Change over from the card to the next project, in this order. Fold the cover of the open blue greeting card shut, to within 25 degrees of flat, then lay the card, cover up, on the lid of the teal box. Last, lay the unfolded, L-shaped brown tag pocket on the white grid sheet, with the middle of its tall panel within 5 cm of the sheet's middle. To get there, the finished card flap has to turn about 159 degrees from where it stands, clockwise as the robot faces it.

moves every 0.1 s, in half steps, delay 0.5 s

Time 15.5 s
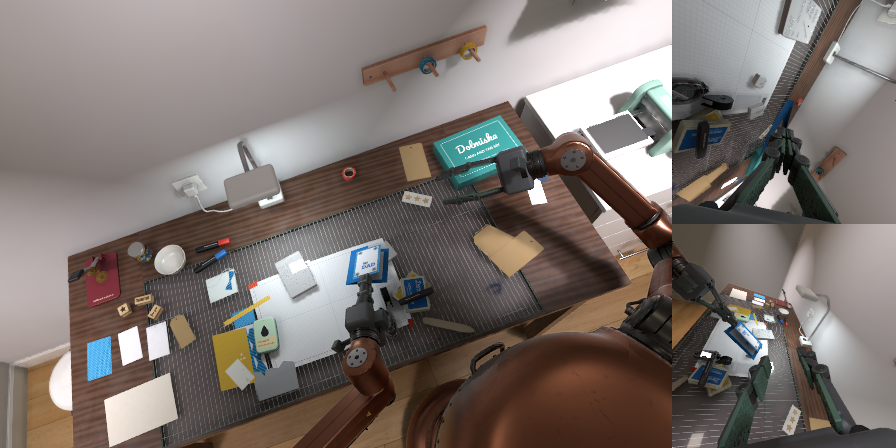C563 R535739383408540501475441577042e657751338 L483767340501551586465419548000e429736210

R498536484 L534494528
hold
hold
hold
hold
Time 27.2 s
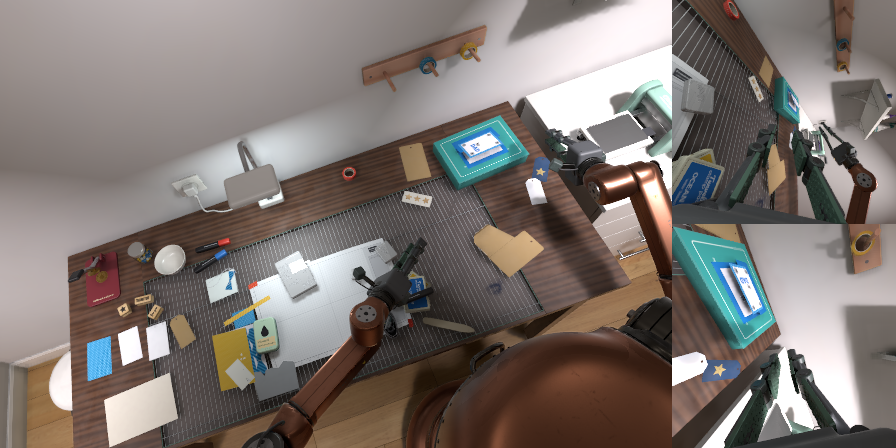C563 R614769437484547587492412546016e661767305 L514774362548534581558419500030e435735236

L560526530517532533500
L560526530517532535500
L560524530517532535500
L560526530517534535500
L560524530517534533500
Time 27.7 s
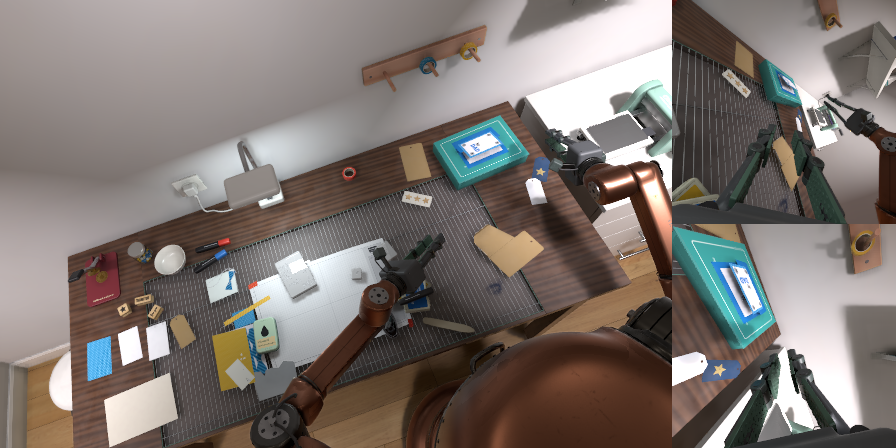C563 R614769437484547587492412546016e661767305 L527779369558537572573437473030e441734248

L557526528517534533500
L560524530519532532500
L560526530519532534500
L560526530517532535500
L558526530517532533500
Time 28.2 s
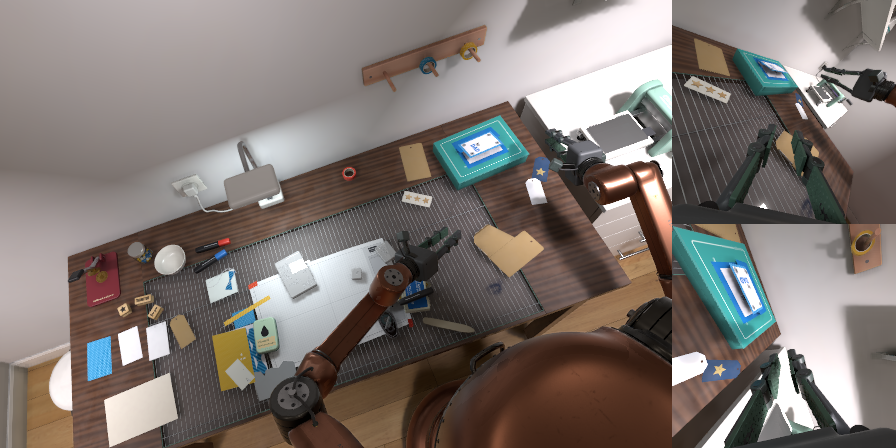C563 R614769437484547587492412546016e661767305 L539785375564543563576460450030e449733261

L555524527516530531500
L545520523513524526500
L536514518509518520500
L521508511
hold
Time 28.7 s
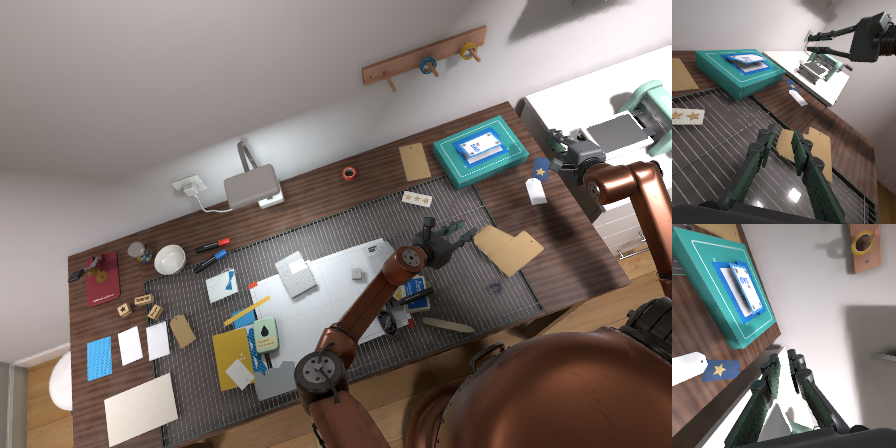C563 R614769437484547587492412546016e661767305 L551790381567551554569484430030e461731273

L502502501502502501500
L499500498
hold
L499498498500500500500
L503506503
